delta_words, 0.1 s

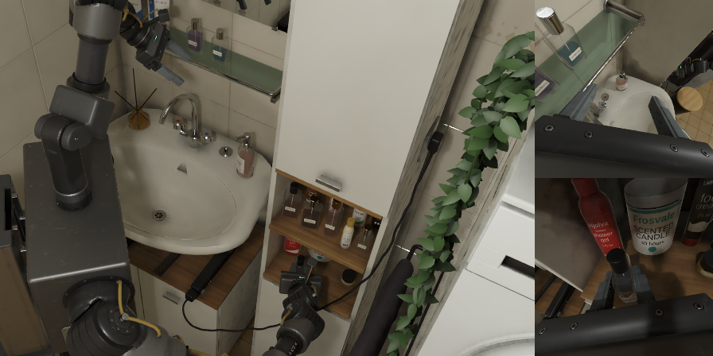R 199 1463 1015, 6 50 86, 100 0 -7, 28. L -147 1001 1300, 73 68 0, -12 13 -98, 82. Camera 1518, 5 73 68, 100 -7 0

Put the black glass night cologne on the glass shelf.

R left 12 up 16 near 11 ccw 1 close 28 L right 0 close 24
